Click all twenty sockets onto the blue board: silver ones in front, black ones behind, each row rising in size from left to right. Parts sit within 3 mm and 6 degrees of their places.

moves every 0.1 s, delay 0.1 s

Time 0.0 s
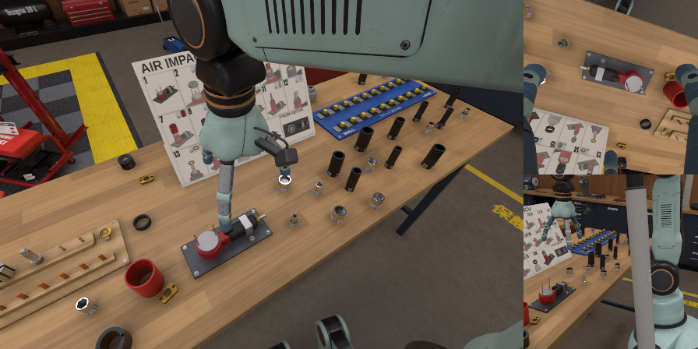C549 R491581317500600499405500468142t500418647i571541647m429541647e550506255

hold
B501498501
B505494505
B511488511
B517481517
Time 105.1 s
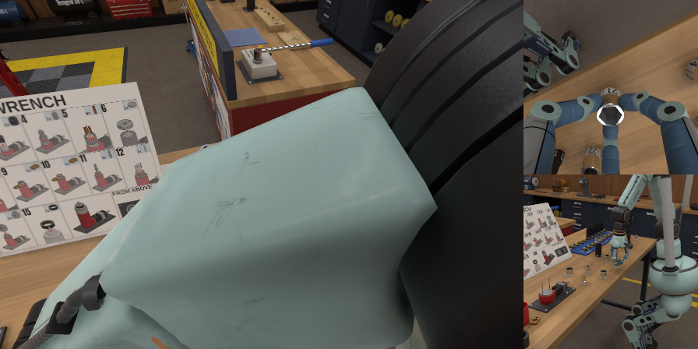C549 R455629257500600500422500563020t500482645i515509645m484509645e521512261

R515456517500492500500
R522463527500485500500
R529475534500482500500
R533487539500482500500
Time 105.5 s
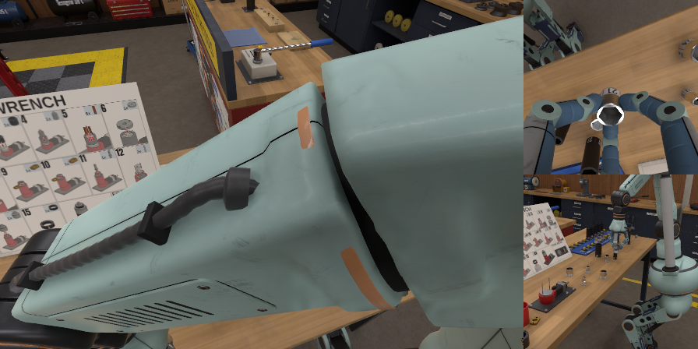C549 R462612266499600499414499551020t500482645i515509645m484509645e537508261

R535495541501482500500
R536500542501481499500
R536501543501481499500
R536502543501482499500
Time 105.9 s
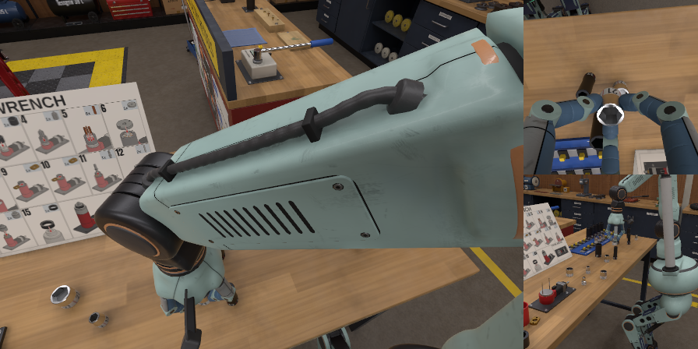C549 R477610284499600499403499525020t500482645i515509645m484509645e550507258

R537502543501482499500
R537501542501481499500
R536501542502481499500
R536502543502482499500
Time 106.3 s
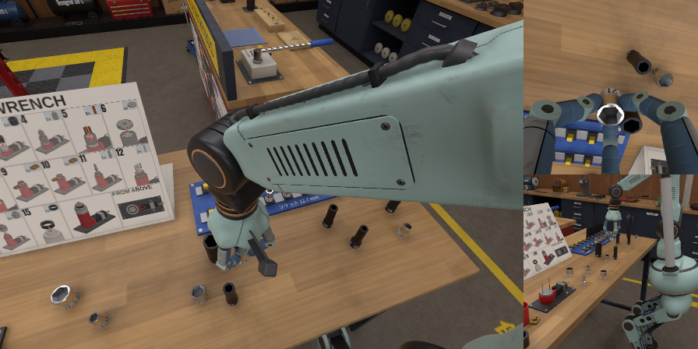C549 R492610302498600498400498498020t500482645i515509645m484509645e553506254

R536502543501482498500
R536502543501481498500i475482481m526486482
R536501543501481499500
R536501543501481499500
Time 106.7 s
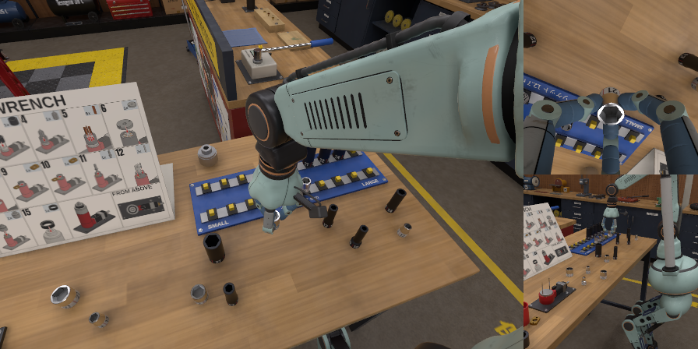C549 R508611320499600498404499471020t500482645i516507645m485509645e549506255

R536502542501482499500i473487482
R536502542501482499500i472488482m524483483
R536502543501481499500
R537503543501482499500t500520489i471489481m524482482
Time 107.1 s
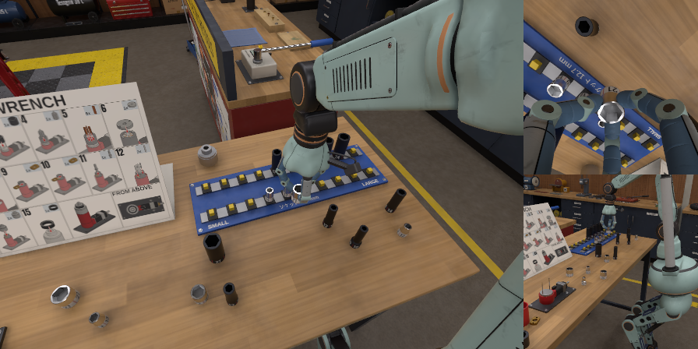C549 R523611338499600498416498446020t500482645i517506645m485511645e544508263

R536506542501489499500
R535511541501495499500
R529519534
R521526525i471490482m524482482
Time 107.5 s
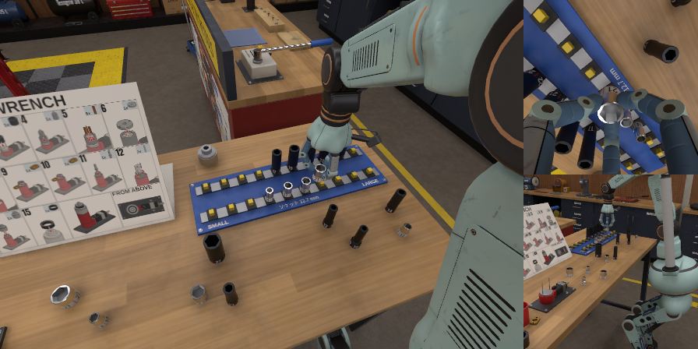C549 R538615355499600498425498434020t500482645i517506645m485510645e544512277

R512525514
R505521506
R501512501
hold
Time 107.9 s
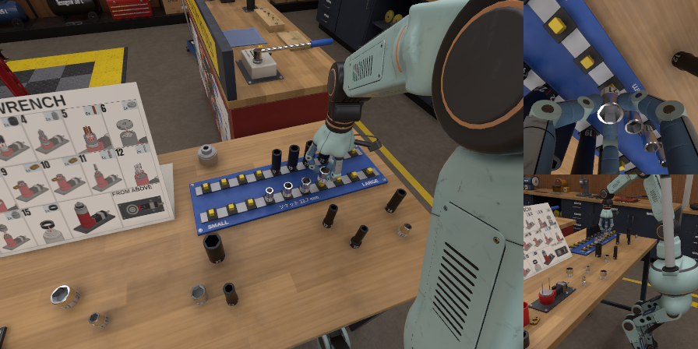C549 R542624360500600498425499434020t500482645i515507645m483509645e544516286

hold
hold
R500499500501507500500
R500499500501514500500
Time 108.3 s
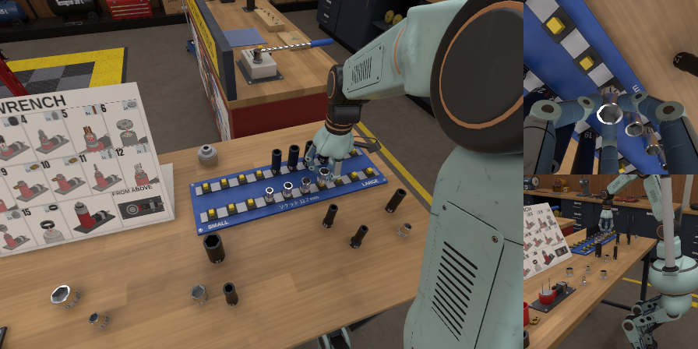C549 R542625360500600499424499435020t500482645i514508645m482508645e544516286

R500499500501517501500
R500499500501518501500i474489483m528485482
R500499499500518501500
R500499499500519501500
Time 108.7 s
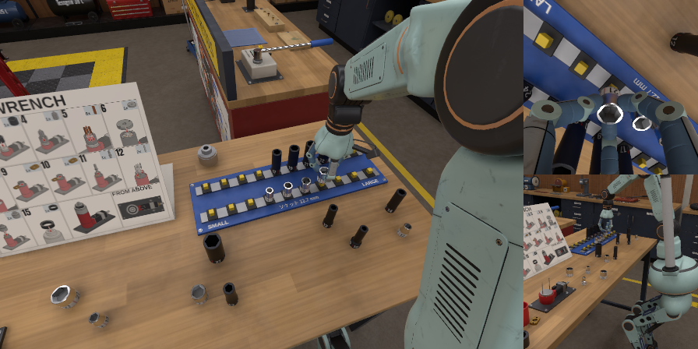C549 R542624360499600501410499457020t500482645i514508645m482508646e544516286

R500500500501519500500m528484480
R500500500501519500500
R500499500501519500500
R500499500500519500500
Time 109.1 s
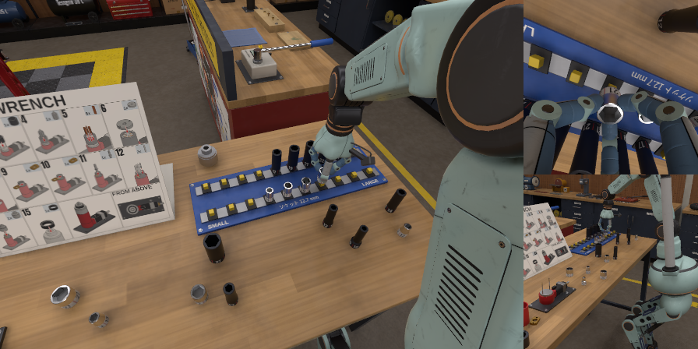C549 R542624360499600502401499484020t500483645i514508645m482509646e544516285

R500500500500518500500
R500500500500518501500
R500499500500519501500
R500499500500519500500
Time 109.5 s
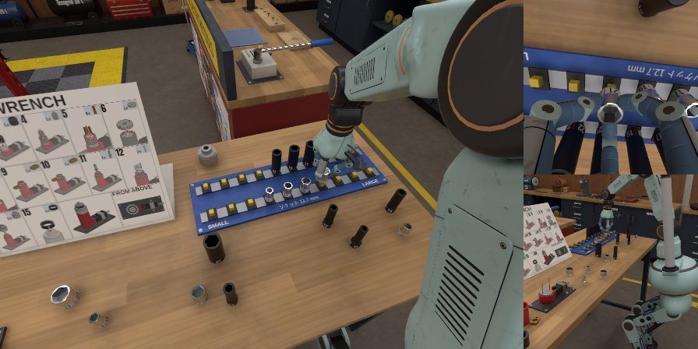C549 R542624360499600502401499513020t500483645i514508645m482509646e544516285

R500500500500518500500
R500500500500518500500m529485480
R500500500500519500500
R499499500500519500500
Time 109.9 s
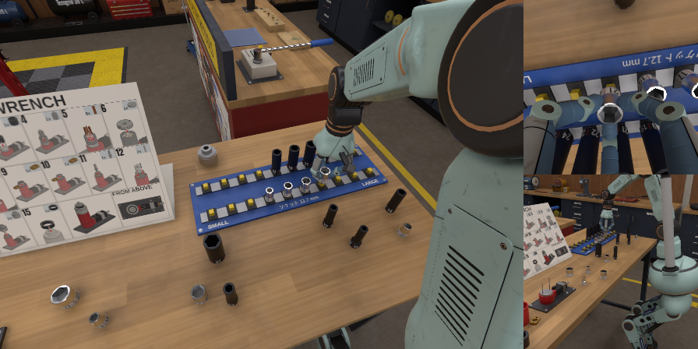C549 R542624360500600502408499540020t500483645i514508645m482509646e544515285

R499499500500519500500
R500500500500518500500
R500500500500518500500
R500500500500519500500
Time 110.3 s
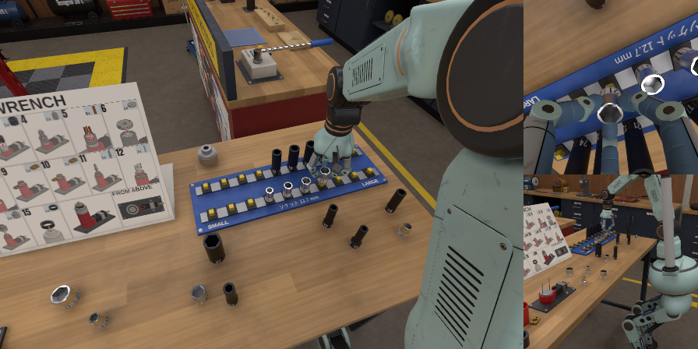C549 R542624360501600502423499564020t500483645i514508645m482509646e544516285

R500499500500519500500
R500499500500519500500
R500500500500519500500
R500500500500518501500
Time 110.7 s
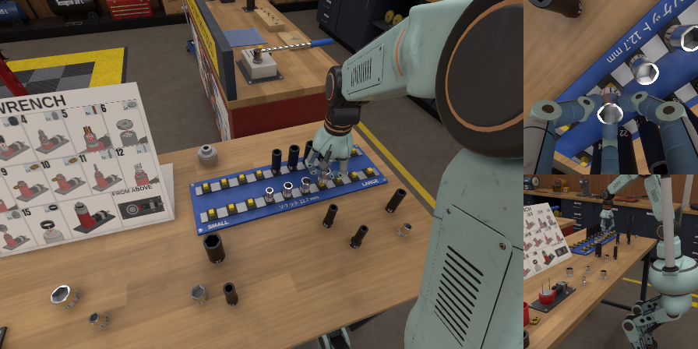C549 R542624360501600502445499583020t500483645i514508645m482509646e544516285

R500500500500518501500
R500499500500519500500
R500499500500519500500
R500499500500518500500
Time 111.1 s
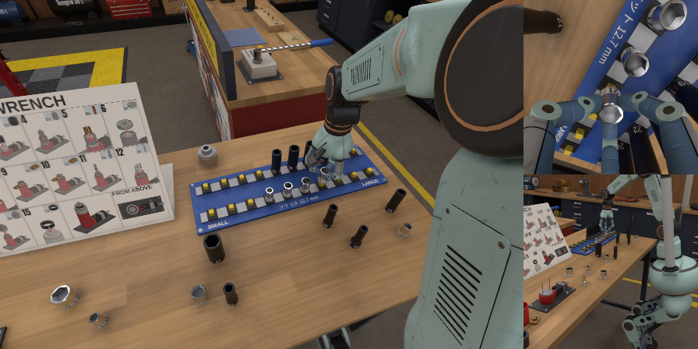C549 R542624360502600502470499595020t500483645i514508645m482509646e544516285

R500500500500519500500t499519490m530485480
R499500500500519500500
R500500500500519500500
R500499500500519500500
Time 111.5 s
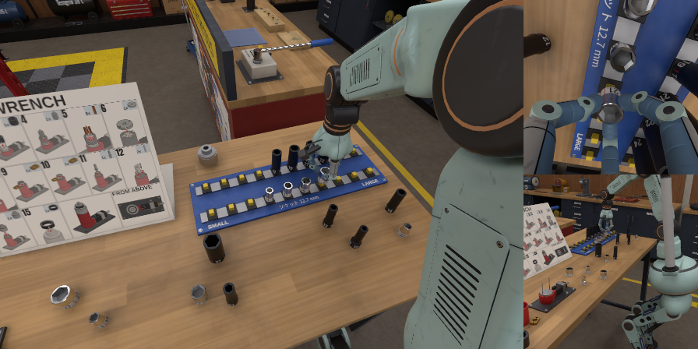C549 R542624360502600501498499600020t500483645i514508645m483509646e544516285

R500499500500518500500
R500500499500518500500
R500500499500519500500
R500499500500519500500
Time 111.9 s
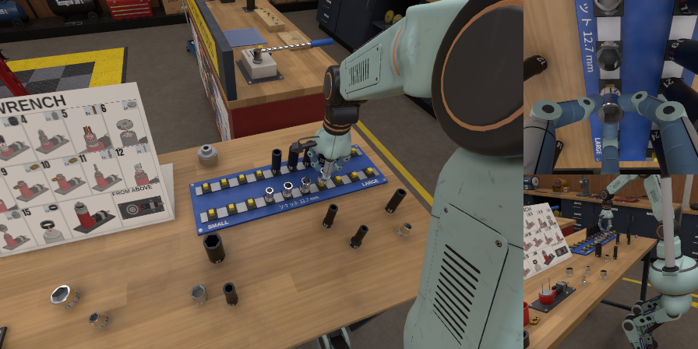C549 R542624360502600500526499596020t500483645i514508645m483509646e544516285

R500499501500519500500
R500500500500519500500
R500500500500518500500
R500499500500517500500t499519490i474490484m530485479
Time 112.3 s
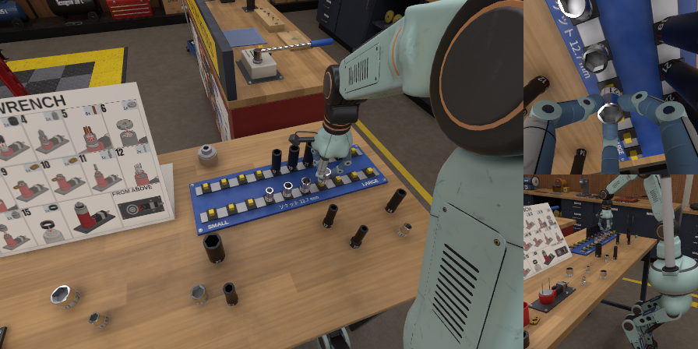C549 R542624360503600499553499585020t500483645i514508645m483509646e544516286

R500499500500511500500t499519490
Rt499518490
Rt499518490
Rt499518490
R499500500t499518490
R499502500501500501500t499518490
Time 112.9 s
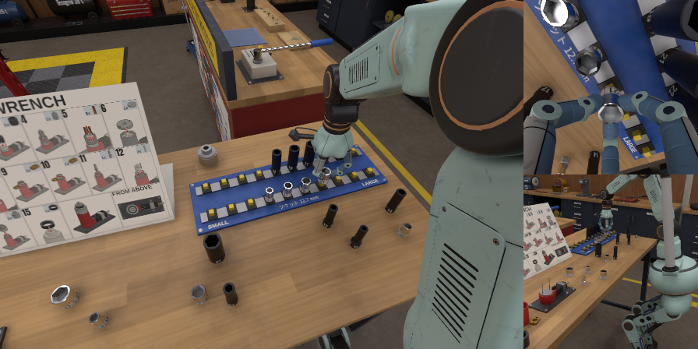C549 R542624360503600499563499577020t500483645i515509645m483509646e544516286

R499504500501501501500t499518490m530485479
R499505500t499518490
R499505500t499518491
R500505500t499518491
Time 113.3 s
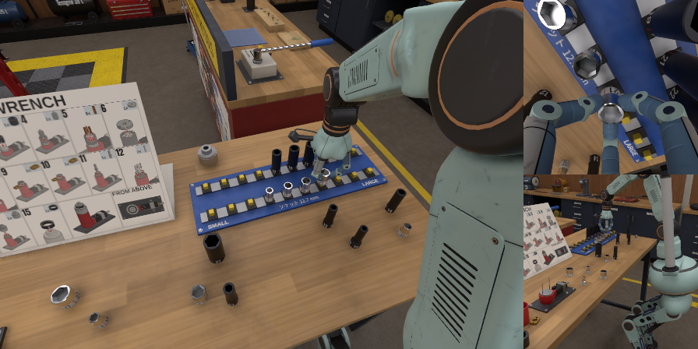C549 R542626360502600500564499577020t500483645i515509645m483510646e544516286

R500506500t499518491
R500506500t499518491
R499507500t499518491
R500507500t499518491
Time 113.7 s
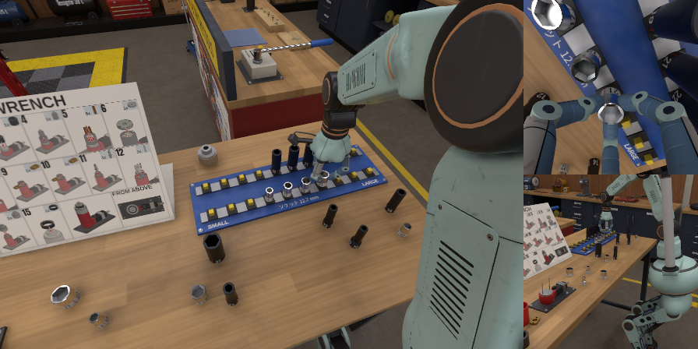C549 R542628360502600500564499577020t500483645i515509645m483510645e544517288

R500508500t499518491
R500510500t499518491
R500511500t499518491
R500510500t498517491
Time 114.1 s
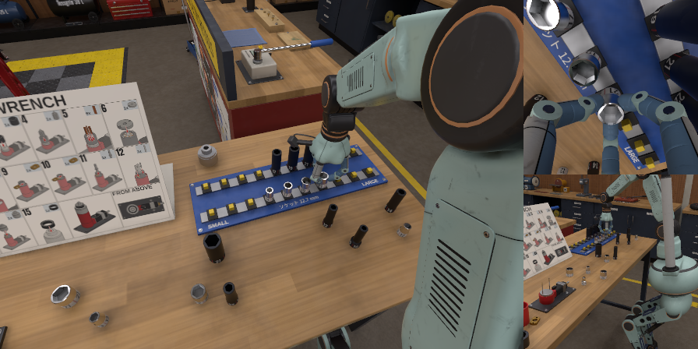C549 R542630360502600500564499577020t500483645i514509645m483510645e544518289

R499512500t500520489i474485482m527484482
R500500501
hold
hold
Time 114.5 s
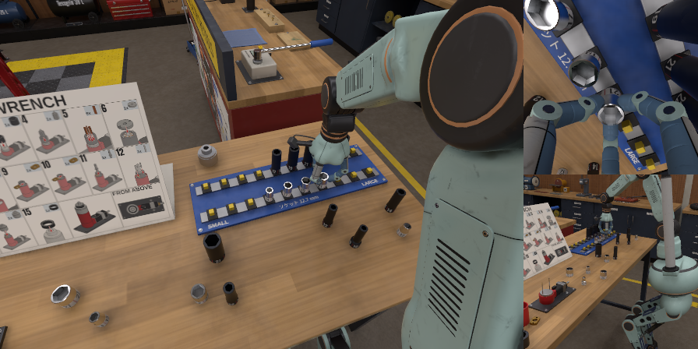C549 R542629360502600500564499577020t500483645i515508645m483510645e544517289

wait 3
R499499500
R499498500
R500498500
hold
hold
Rt500511495i486492492m515492492
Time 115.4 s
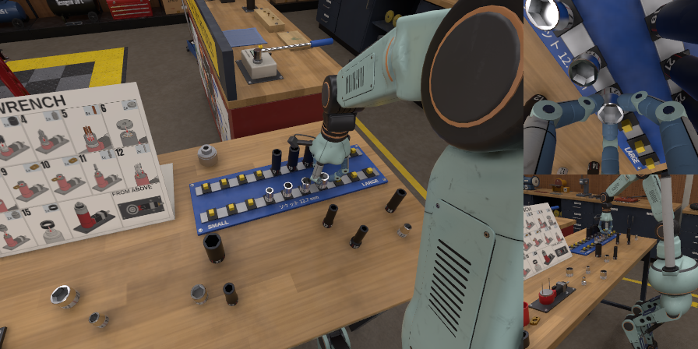C549 R542629360502600500564499577020t500483645i515508645m482509645e544517288

R500496500t500501500i499500500m501500500
R500489500t500498500i502501500m498501500
R501481499500499501500t500496500i503502500m497502500
R509478496500494501500t500490500i510506500m492505500
R517481493500488500500t500489501i511506501
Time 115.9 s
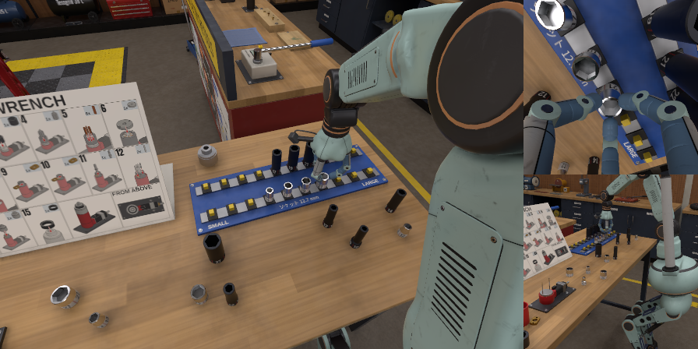C549 R542625360501600500564499577024t500481645i516509646m481511646e544516286

R524487491500484500500t500491501
R526493490499482500500
R527497490499482500500i502501500
R528498490500482500500i501501500
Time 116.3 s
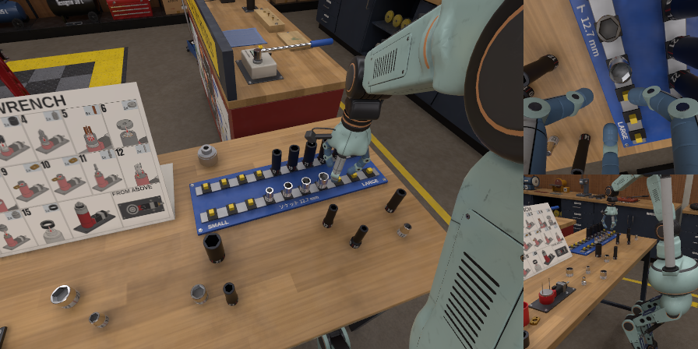C549 R551619357500600500545500589045t500470647i526515646m473515646e546513280

R528498490500482500500
R528499490500482499500
R528500490499482499500
R528500490499482499500
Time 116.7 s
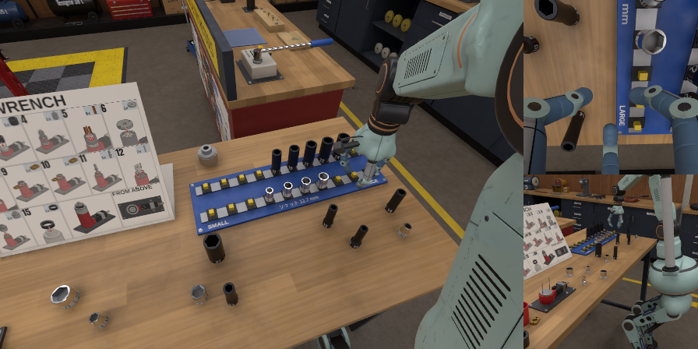C549 R563618352500600501519499598047t500469647i527516646m473515646e548512277

R528499490500483499500
R528499489500483499500
R529500489500487500500
R529500489500491500500
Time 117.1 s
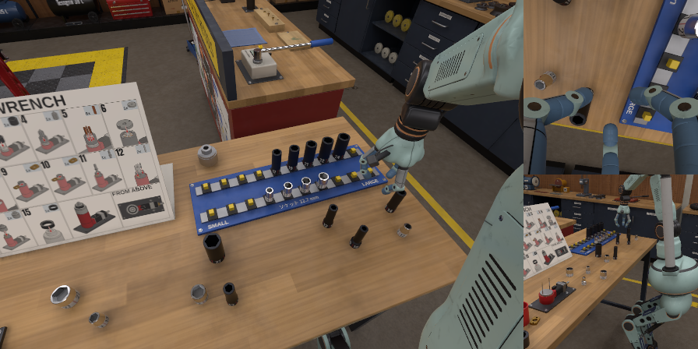C549 R575618348500600500493500600047t500469647i527516646m473515646e550511276

R525500491
R518500493499499499500
R509500497
R503500499500500499500
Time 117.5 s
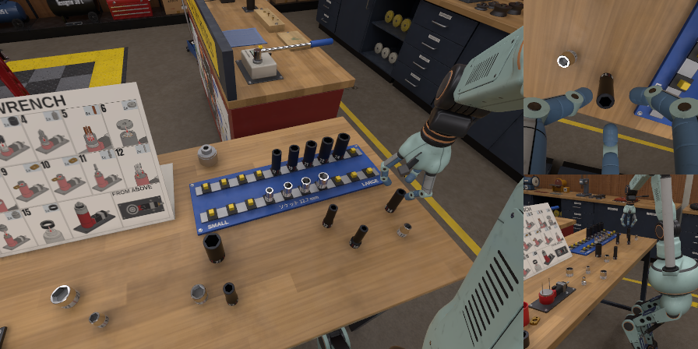C549 R586618344499600500485500599047t500469647i527516646m473515646e552511276

R500500500
hold
R500501501500499500500t500506500i495497500m505498500
R500507501500494500500t500512500i490494500m510495500
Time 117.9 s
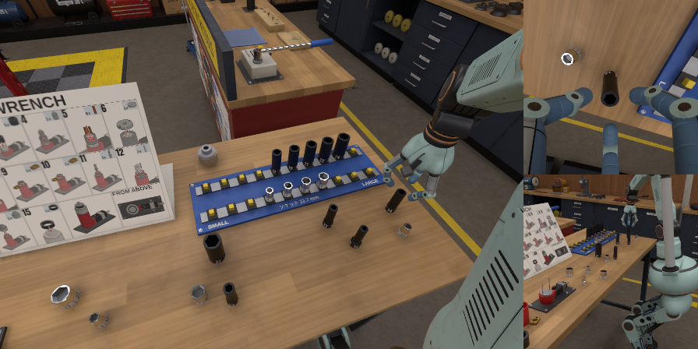C549 R587618343500600500484500599047t500469647i527516646m473515646e553511276

R500514500500489500500t500512500i490494500m510495500
R500518500500489500500i490494500m510494500
R500517500500492500500t500505500i495497500m504497500
R500510500i496498500m504497500
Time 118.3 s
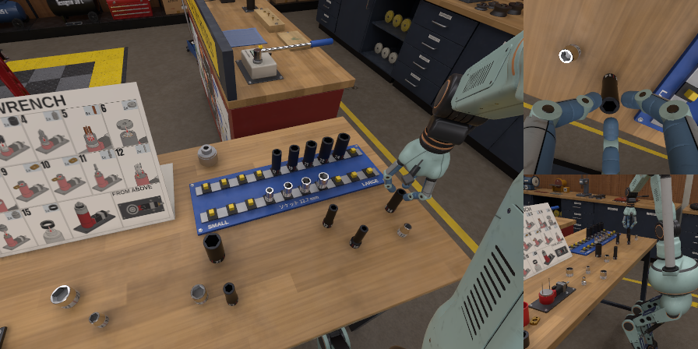C549 R587623344500600500472500596024t500481647i518510647m482510647e554512278

R500504500500499500500t500505498i495497497m505497497
Rt500510495i488493493m512493493
Rt500513493i485491490m515492490
Rt500511494i486492492m514492492
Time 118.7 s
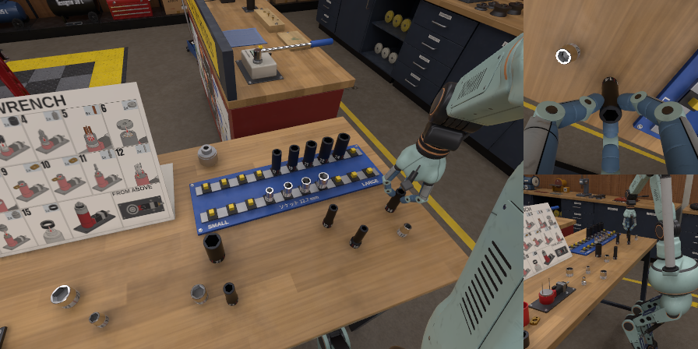C549 R587626344500600500469500595017t500483646i514508646m485508646e554513280

R500500500t500513493i484491490m516491490
Rt500515492i482490488m518489489
Rt500516492i480489488m519489488
Rt500516491i480489487m520488487
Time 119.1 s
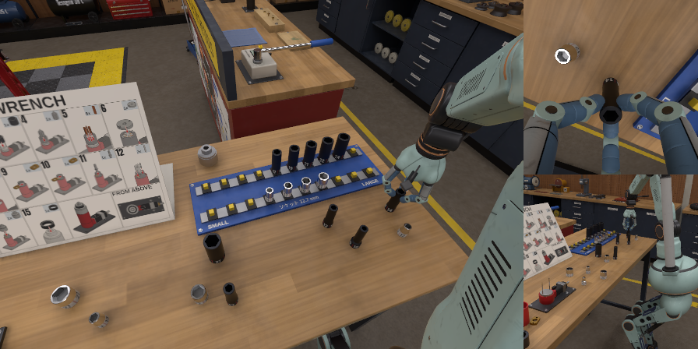C549 R587626344500600500469500595016t500484646i514508645m486508645e554513280

hold
R500498500t500518490i478487485m522487485
R498490501t500519489i477487484m523487484
R493482502i477486484m523486484
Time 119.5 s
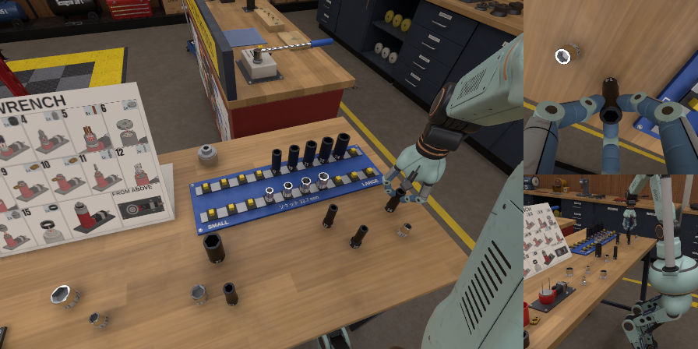C549 R587626344500600500469500595016t500485645i513508645m486508645e554513280

R479478506
R464476510
R455478512
R453482513
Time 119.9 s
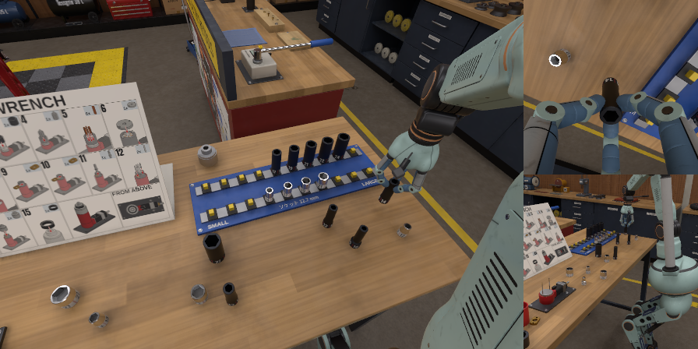C549 R578617346500600500469500595015t500485645i513508645m486508645e550511275

R451484514501499501500
R451483515
R451483514500499501500
R451483514
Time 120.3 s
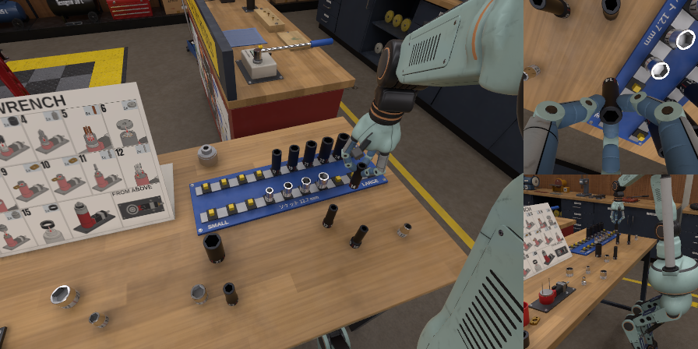C549 R557609352501600501468499595015t500485645i513508645m486508645e547510273

R452484514
R451484514
R452484514500499501500
R451484514
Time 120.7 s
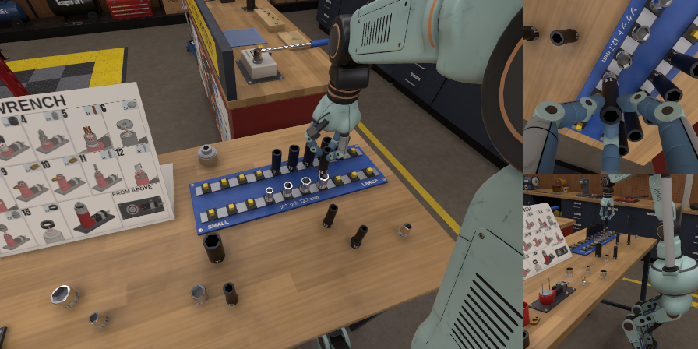C549 R536602358501600501468500595015t500485645i513508645m486508645e544512275

R452484514
R451484514500499501500
R451485514
R453491513
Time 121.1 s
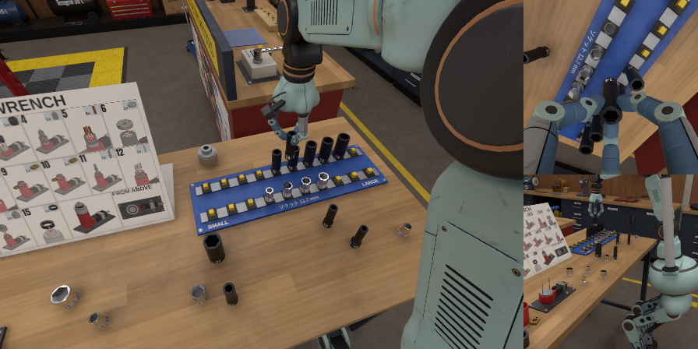C549 R515595364501600501466500594015t500485645i513508645m486508645e539515282

R464512510
R477533507
R489542504
R497541501
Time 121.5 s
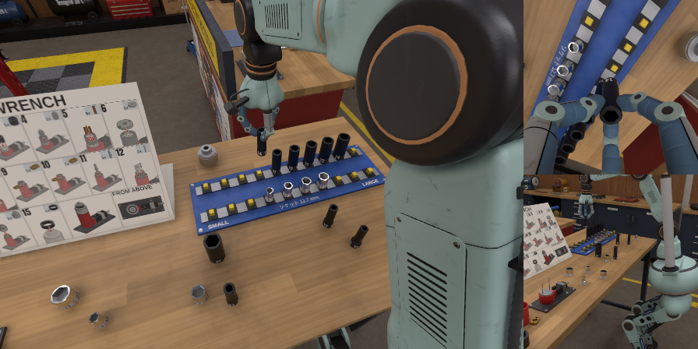C549 R499600369501600500466500594015t500485645i513508645m486508645e532520290

R500531500
R501520499
R501510499
R500503500500499500500
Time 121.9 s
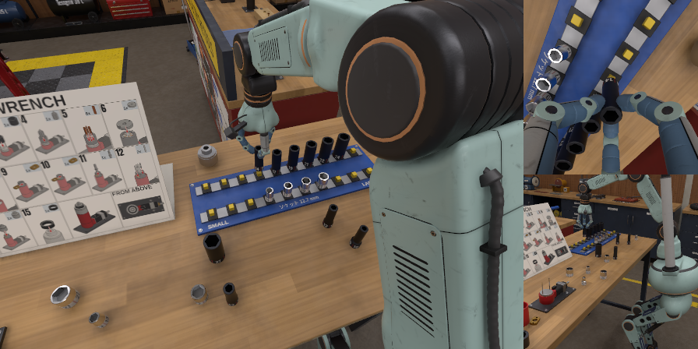C549 R498614369500600500466500594015t500485645i513508645m486508645e531523293

hold
R500499500
hold
R500501500
R500502501
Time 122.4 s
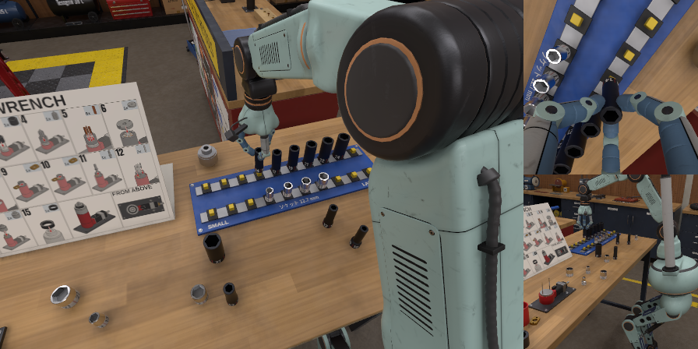C549 R498615369500600500465500594015t500485645i513508645m486508645e531523293

R500503500501501501500
R500503500
R500504500
R500505500
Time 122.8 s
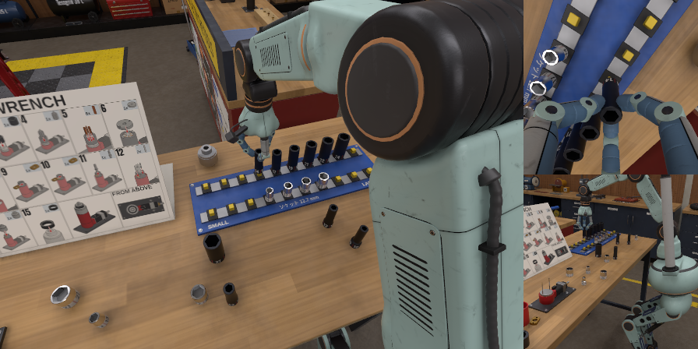C549 R498616369499600501466499594015t500485645i513508645m486508645e531523293

R500506500
R500505500
R500505500
R500506500
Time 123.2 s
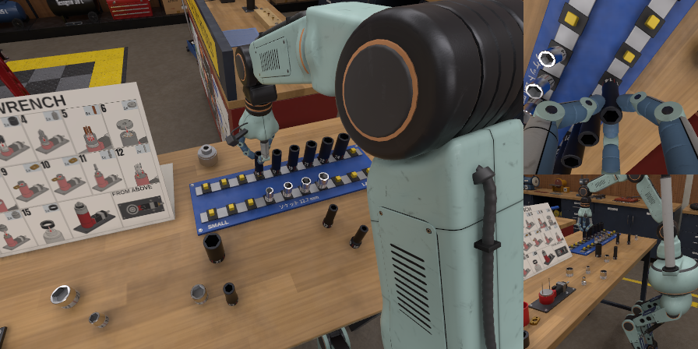C549 R498618369499600501466499594015t500485645i513508645m486508645e531523294

R500507500
R500508500
R500509500
R500510500
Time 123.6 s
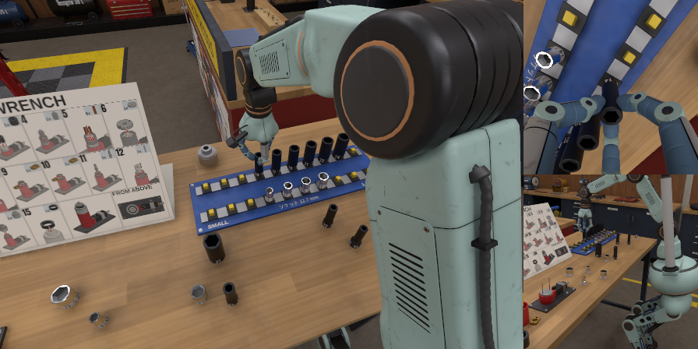C549 R498620370499600502466498594015t500485645i513508645m487508645e530524295

R500511500
R500511499
R500513499
R500500501
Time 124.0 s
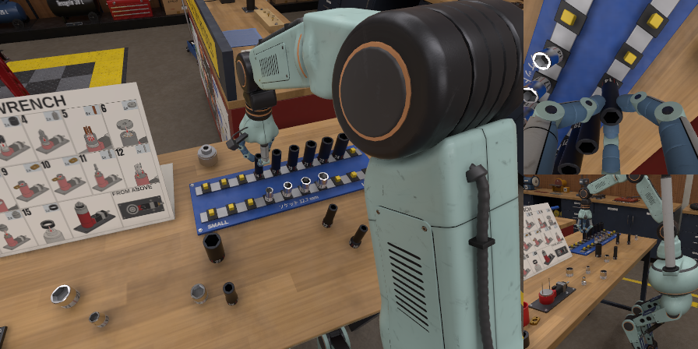C549 R498621370499600502466498594015t500485645i513508645m487508644e530524295

hold
hold
hold
hold
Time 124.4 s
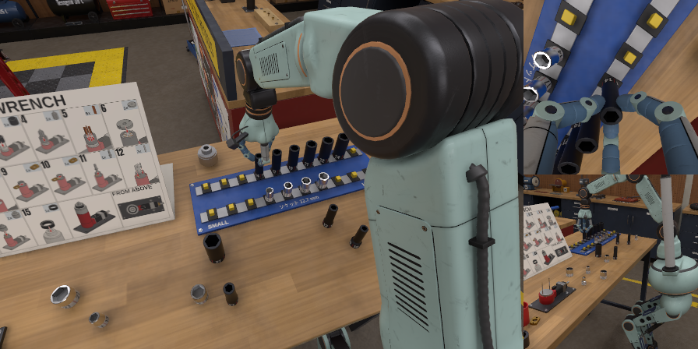C549 R498621370499600501466499594015t500485645i513508645m486508645e530524295

hold
R500499499
R500498499
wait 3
Rt500514493i482490489m518489489
R500497500t500505498i493496497m506496497
R500489500t500499500i501500500m499500500
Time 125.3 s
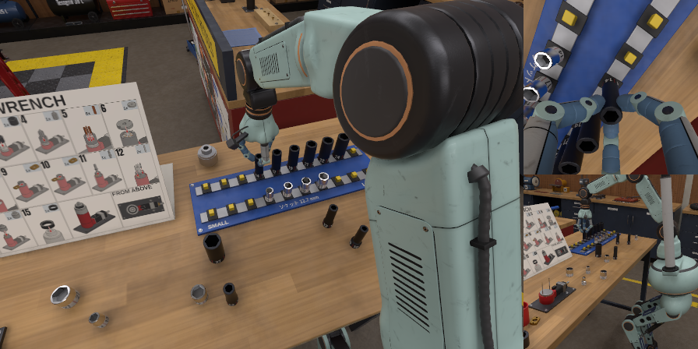C549 R498621369499600501466499594016t500485645i514508645m486508645e530524295

R498481497499500499500t500497500i503501500m497501500
R489478486499499499500t500496499i504502499m496502499
R479483475499497500500t500489500i510506500m491506500
R472492466500495500500t500490501i509506501
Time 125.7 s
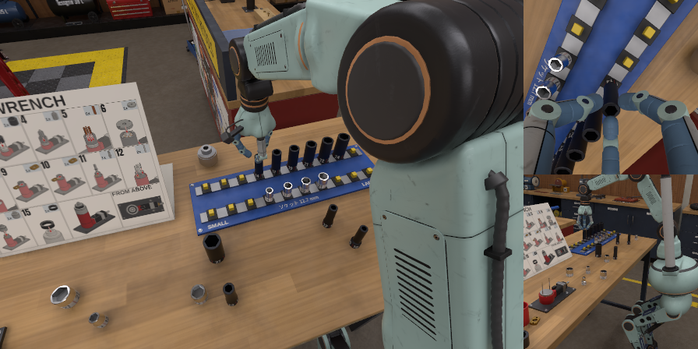C549 R495613365500600500465500594023t500481645i517509645m483510645e530522292

R468501462500493500500t500492501m493504501
R467506461499491500500m497502501
R467507461499490500500i502501501
R466508461499491500500m499500501
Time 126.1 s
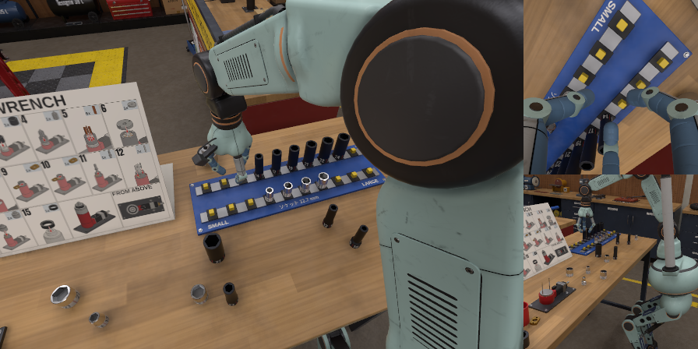C549 R481614349501600500454500589042t500471646i524514646m475515646e529518284

R467508460499491500500
R467507460500491501500
R467507461500491501500
R467507461499491501500
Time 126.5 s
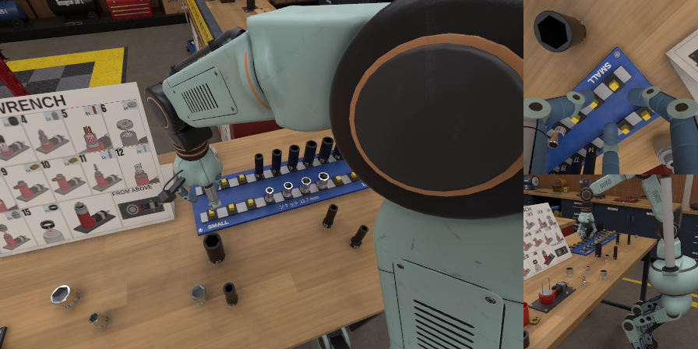C549 R467617332501600501443500582043t500471646i525515647m474515647e525517279

R467508461499491500500
R467508461499491500500
R467508461499490501500
R467508461499490501500
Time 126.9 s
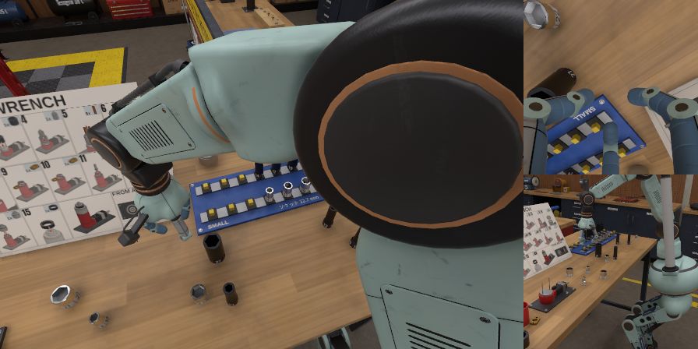C549 R452620315501600501432500573043t500471646i526515647m474515647e520517276

R467507461500491501500
R467507461500491500500
R467507460499491500500
R467508461499494501500
